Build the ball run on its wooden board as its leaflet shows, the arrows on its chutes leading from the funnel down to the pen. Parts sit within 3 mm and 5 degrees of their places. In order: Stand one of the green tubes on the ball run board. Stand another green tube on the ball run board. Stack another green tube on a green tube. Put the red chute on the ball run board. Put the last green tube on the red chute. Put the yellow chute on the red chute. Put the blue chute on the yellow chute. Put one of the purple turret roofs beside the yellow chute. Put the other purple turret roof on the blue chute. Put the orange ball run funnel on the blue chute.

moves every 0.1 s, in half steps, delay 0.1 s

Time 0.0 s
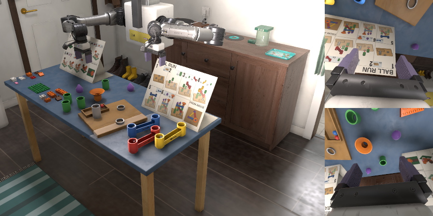C530 R380669688500600500427500568094e345633760 L489656642500600500427500568094e569623654

hold
R500496500 L500496500
R500484500e500484500 L500484500e500484500
R500468500e500468500 L500468500e500466500
R500452500e500454500 L500454500e500454500
R500446500e500450500 L500446500e500452500
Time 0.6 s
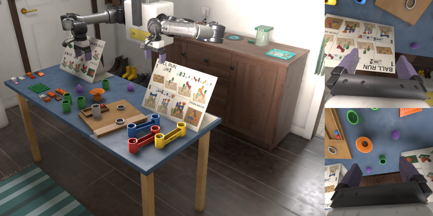C530 R380663688500600500427500568094e345628760 L489650642500600500427500568094e568617654

R500446500e500450500 L500446500e499452498
R500450500e502452499 L500450500e499452498
R500454500e500452500 L500454500e500454500
R500456500e500454500 L500456500e500454500
R500456500e500454500 L500456500e500454500
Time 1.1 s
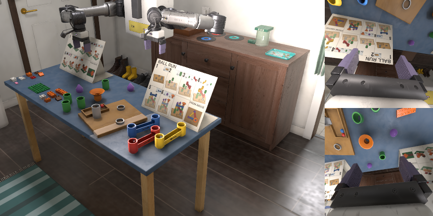C530 R380650688500600500427500568094e345615760 L489637642500600500427500568094e568605654

R500454500e500454500 L500454500e500452500
R500458500e500456500 L500458500e500454500
R500470500e500466500 L500470500e500462500
Re498482501 L500488500
hold
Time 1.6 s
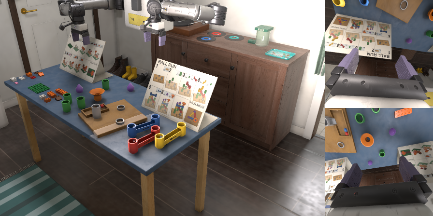C530 R380642687500600500427500568094e345606760 L489628642500600500427500568094e569595654

hold
hold
hold
B500501501
B500507504
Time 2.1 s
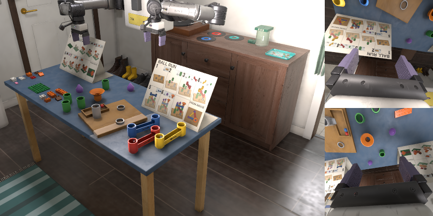C530 R380642688500600500427500568094e345606760 L489629642500600500427500568094e569596654

B500519512
B499533521
B500547529
B501556534
B502562538
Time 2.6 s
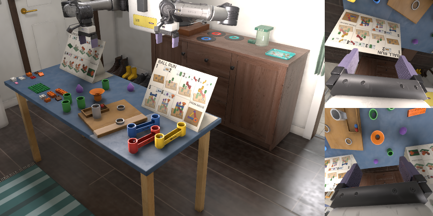C530 R401642668500600500422500562094e360606738 L513629631500600500422500562094e591596650

B504564540
B506564540
B507558537
B507549531
B507538524
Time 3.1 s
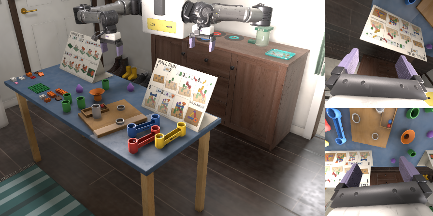C530 R438642636500600500414500551094e388606700 L554628614500600500414500551094e629596644

B505525516
B502511508
hold
hold
hold
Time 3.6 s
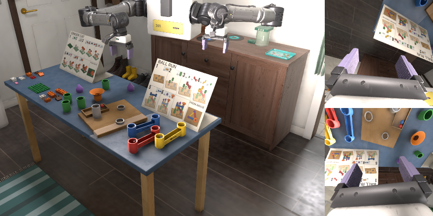C530 R445642630500600500413500549094e394606692 L562629612500600500413500548094e636596643

hold
hold
hold
hold
hold
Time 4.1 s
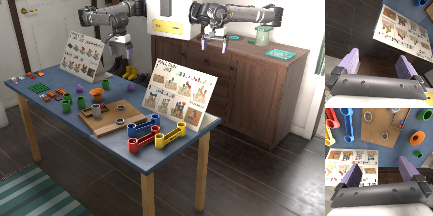C530 R446642630500600500413500549094e394606692 L562628611500600500413500548094e636596643

R488510505
R472520510500500500470
R448536519
R432548525
R415562532
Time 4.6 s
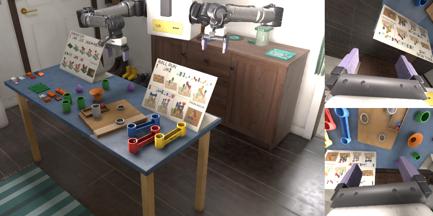C530 R436648633500600500413500549094e388610699 L562628611500600500413500548094e636596643

R404568535500502500500
R399572537
R399572537e461526572
R399572537e467524569
R397572539500502500500e471524568
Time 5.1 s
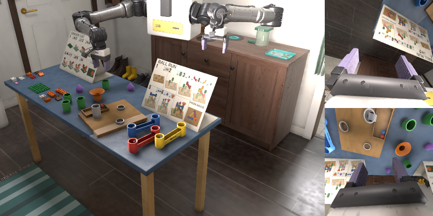C530 R411667642500600500413500549064e377618717 L562628611500600500413500548094e637596643

R399574537e477524563
R399574537e482524557
R399572537500502500500e485520554
R397572539
R397572539
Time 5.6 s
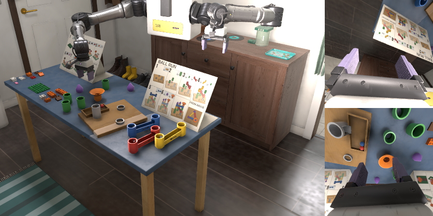C530 R384686652501600500414501551064e373624731 L562628611500600500413500548094e637596643

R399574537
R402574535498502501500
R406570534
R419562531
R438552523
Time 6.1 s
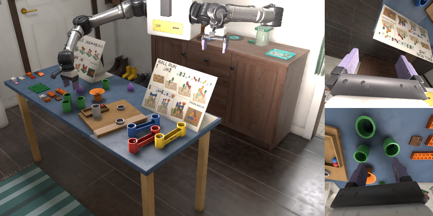C530 R360704661501600500414501552064e373631737 L562628611500600500413500548094e636596643

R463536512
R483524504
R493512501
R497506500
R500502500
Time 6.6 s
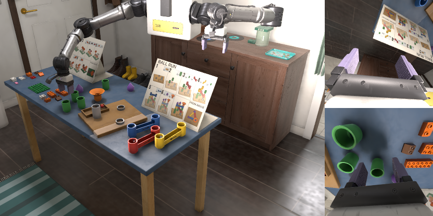C530 R354710663500600500414501552064e374633737 L562628611500600500413500548094e636596643

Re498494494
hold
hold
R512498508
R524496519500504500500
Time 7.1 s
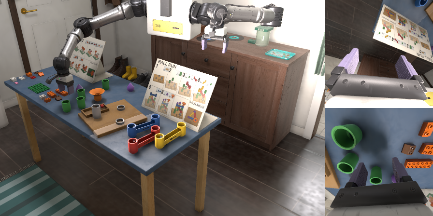C530 R355710664500600500414500552064e373632737 L562628611500600500413500548094e636596643

R533494530501518502500
R539494535500534500500
R548494539500546500500
R550496542502550499500
R548498539502540499500
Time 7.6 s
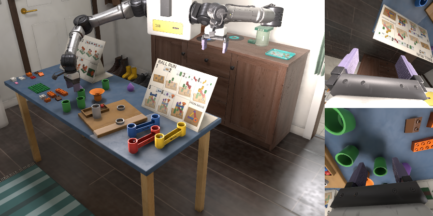C530 R366709673500600500434500575064e371631748 L562628611500600500413500548094e636596643

R540500532500526500500
R525506521500512500500
R512510511
R505508503
R503504500
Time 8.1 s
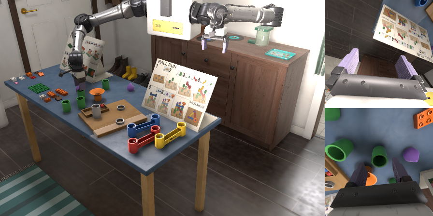C530 R372710678499600500443500582064e371631753 L562628611500600500413500548094e637596643

R500502500
hold
hold
hold
R498506501500508500500
R498514504500516500500
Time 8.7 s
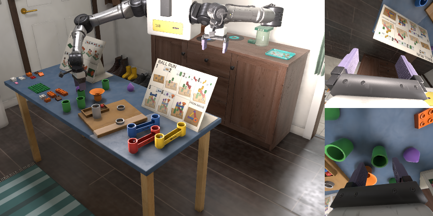C530 R371710678500600500444500583064e371631752 L562628611500600500413500548094e636596643

R498522504500526500500
R498530504500532500500e503508495
R498540501500524500500
R498546501500510500473
R500538500
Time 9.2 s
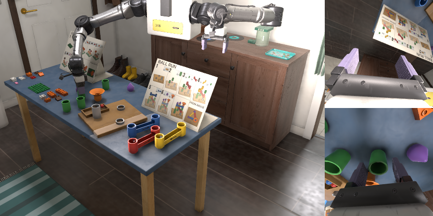C530 R371719678500600500461500592064e372635751 L562628611500600500413500548094e636596643

R500524500
R499510498
hold
hold
R501500502500500500490
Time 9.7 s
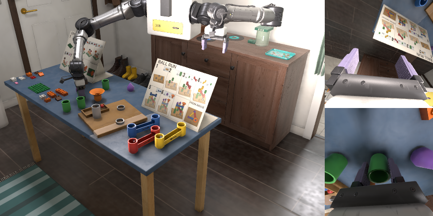C530 R371722678500600500461500592045e373637750 L562628611500600500413500548094e636596643

R501500502500500500490
R500500500500500500490
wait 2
R500484500
R502466499
R505442493
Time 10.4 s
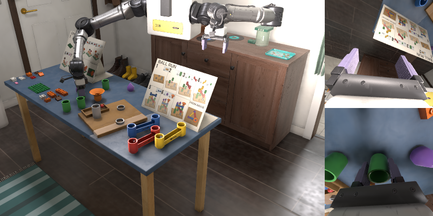C530 R371719678500600500461500592045e372635751 L562628611500600500413500548094e637596643

R513428484500498500500
R530422464500494500500
R546422446500490500500e496476464
R563428429499488498500e501482445
R571436420500486497500e507486427
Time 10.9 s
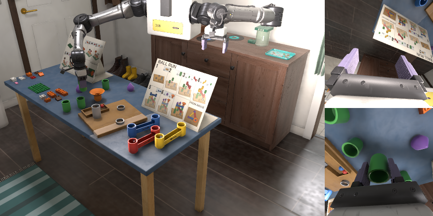C530 R380700668500600500456500590045e371629746 L562629611500600500413500548094e637596643

R577446415502484499500
R579454411500484500500
R582464408500484500500
R582476408500486500500
R584490407500486500500
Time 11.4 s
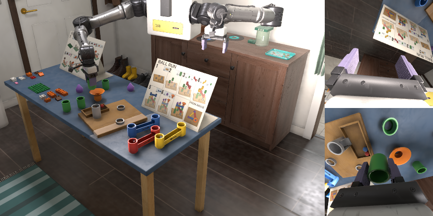C530 R401689645500600500444500583045e377629722 L562628611500600500413500548094e636596643

R584502404498484501500e555506397
R585516406498484501500e565510399
R582526408499484498500e573514403
R581538412499484498500
R578546412498486501500
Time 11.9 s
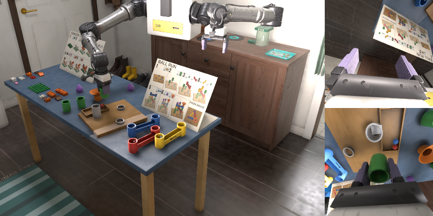C530 R422694621501600500433500574045e395632697 L562628611500600500413500548094e636596643

R576550416498488501500
R571552420498490501500
R560546432497492500500
R546540449
R526530468
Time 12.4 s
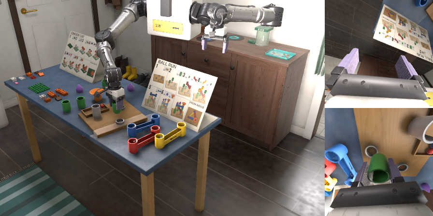C530 R440705602501600500427501568045e421639680 L562628611500600500413500548094e636596643

R511522485
R502512496500500500500
R500508500
hold
hold
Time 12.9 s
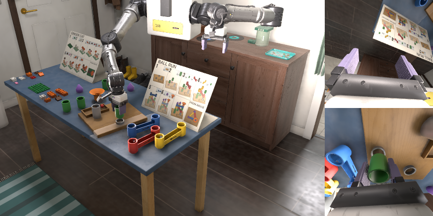C530 R441709601500600500427501568045e426640678 L562628611500600500413500548094e636596643

hold
R499502498
R497506497501500502500
R499514496
R500522497
R500524500
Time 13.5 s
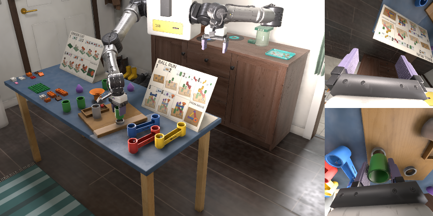C530 R441711600500600500427500568045e429641677 L562628611500600500413500548094e636596643

R500524500
R499520498
R500516500
R500510500
R500504500
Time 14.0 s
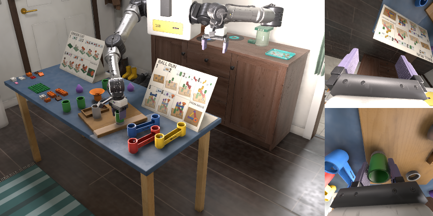C530 R441715600500600500427500568045e432643676 L562628611500600500413500548094e636596643

hold
hold
R500504503500500500514
hold
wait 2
R500502500
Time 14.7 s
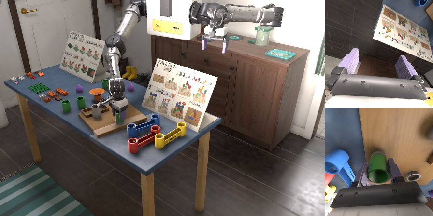C530 R441716600500600500427499568054e432643677 L562628611500600500413500548094e636596643

hold
hold
hold
hold
R500484500
R500466500
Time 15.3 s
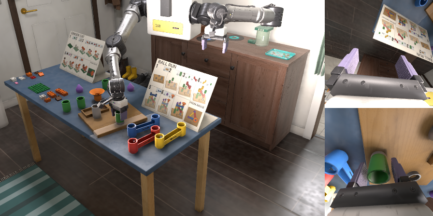C530 R441716600500600500427500568059e432643677 L562628611500600500413500548094e636596643

R497444500e460470502
R494438502500500500505e456464503
R482444510
R463462521
R433480535
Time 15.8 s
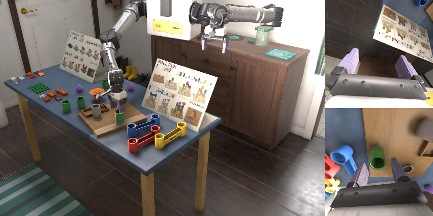C530 R438703601499600500427500568059e419636679 L562628611500600500413500548094e636596643

R409490544
R393500553
R387506558e420496561
R385512559e427496563
R384512557e438498560
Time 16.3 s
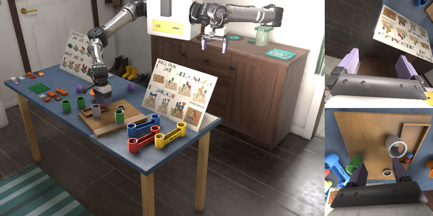C530 R414701614500600500427500568064e399635693 L562628611500600500413500548094e637596643

R384514557e445498562
R384514557
R384514557
R385512559
R387512558499500498500
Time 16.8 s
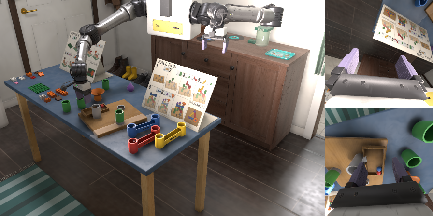C530 R384705628500600500427500568064e387635708 L562628611500600500413500548094e637596643

R391514554
R406516547e485498526
R428516536
R454514523
R476516512
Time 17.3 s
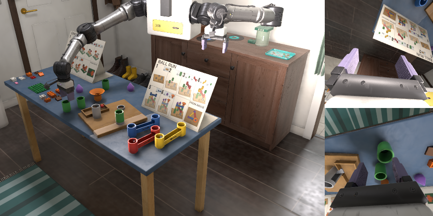C530 R360709640501600500427501568064e384636714 L562628611500600500413500548094e637596643

R493510504
R497506500
hold
R500502500
hold
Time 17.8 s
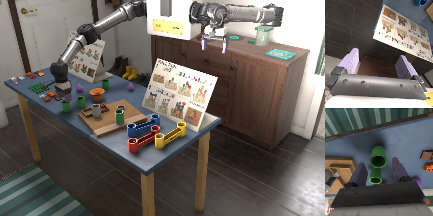C530 R358710641500600500427501568064e384637714 L562628611500600500413500548094e637596643

hold
R500514500
R500530500501500502500
R503548500
R502552499501500502473
R500542500
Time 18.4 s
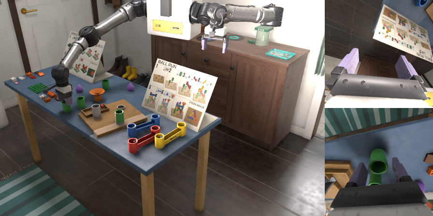C530 R358719641500600501427499568064e388641710 L562628611500600500413500548094e636596643

R500526500
hold
hold
hold
R500500500500500500487
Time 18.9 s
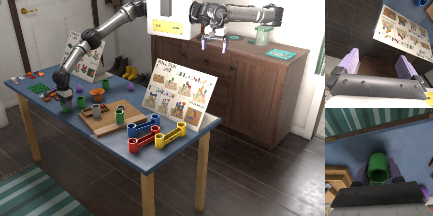C530 R358722641500600501427499568046e390643709 L562628611500600500413500548094e636596643

hold
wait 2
R500484500
R502466499
R507444499
R517430499e462458532
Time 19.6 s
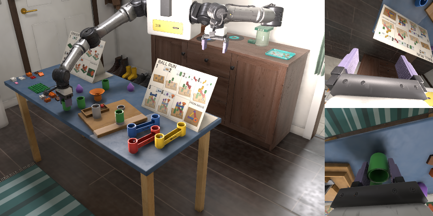C530 R359716641499600500427499568045e387640712 L562628611500600500413500548094e637596643

R543426498
R567432496
R594442495
R610456495500502497500
R621468493
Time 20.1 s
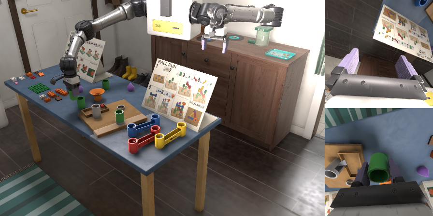C530 R377700640499600500427499568045e380632719 L562628611500600500413500548094e636596643

R624478493e504496492
R627492493e511500478
R627502493e518510472
R627514493e526520465
R624522493e531522462
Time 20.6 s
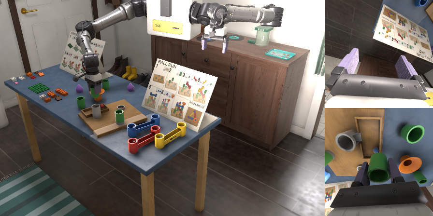C530 R409698639500600500427500569045e383634714 L562628611500600500413500548094e636596643

R619530493
R611534493
R593534496
R571528498
R541522497
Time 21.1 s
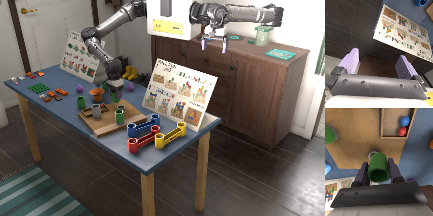C530 R435706637500600500427500569045e392641704 L562628611500600500413500548094e636596643

R520518499
R506510501
R500506500
hold
hold
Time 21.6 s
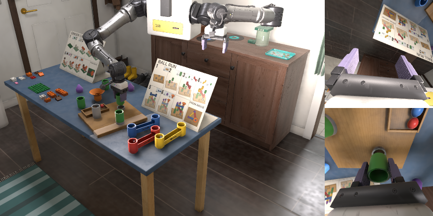C530 R438709637500600500427500569045e394643703 L562628611500600500413500548094e636596643

hold
R500510503
R500520503497500500500
R500528503
R501526502
R500522500
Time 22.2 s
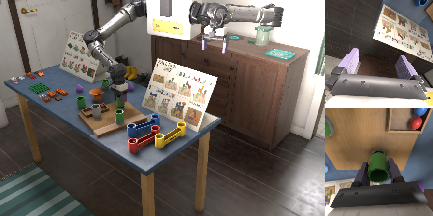C530 R438713637500600499427501569045e395646704 L562628611500600500413500548094e636596643

R500518500
hold
R500504500
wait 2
R500504500500500500514
hold
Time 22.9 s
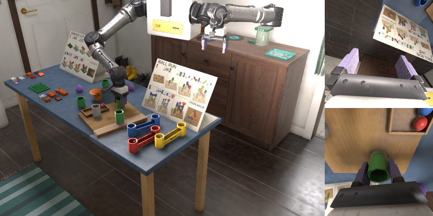C530 R438716637500600500427500569045e396647704 L562629611500600500413500548094e636596643

hold
hold
hold
hold
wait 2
R500480500e493484498
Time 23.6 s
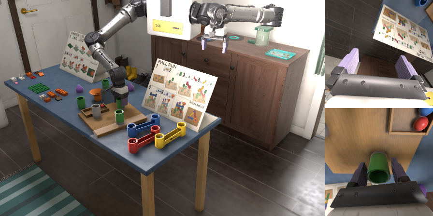C530 R438716637500600499427500569059e396647704 L562628611500600500413500548094e636596643

R500460500e487474497
R499436498e482464497
R500426500
R500434500
R500456500
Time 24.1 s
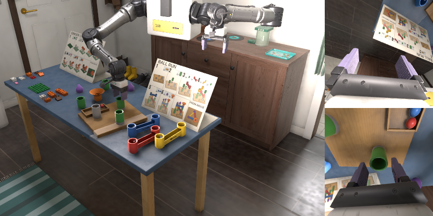C530 R438703637500600499427501569059e392639703 L562629611500600500413500548094e636596643

R500478500
hold
hold
hold
B501502500
B503510500
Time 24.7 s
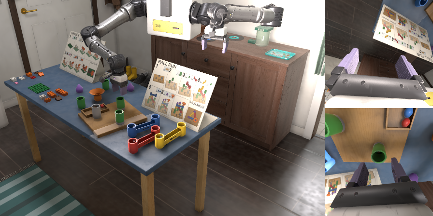C530 R438698637500600499427500569059e391638703 L562628611500600500413500548094e637596642

B505522500
B508535500
B510545500
B512553500
B514560500
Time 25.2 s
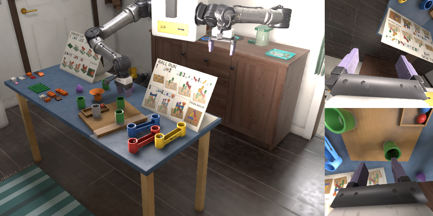C530 R450698627500600499427501569059e405638690 L574629601500600500413500548094e651596630

B515565501
B516567501
B516566500
B515563500
B513559500
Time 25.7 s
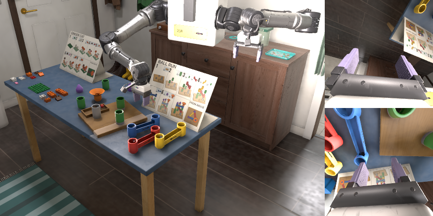C530 R475698603500600499427501569059e431638667 L599628577500600500412500548094e676596607

B512552500
B510543500
B508533500
B505522500
hold
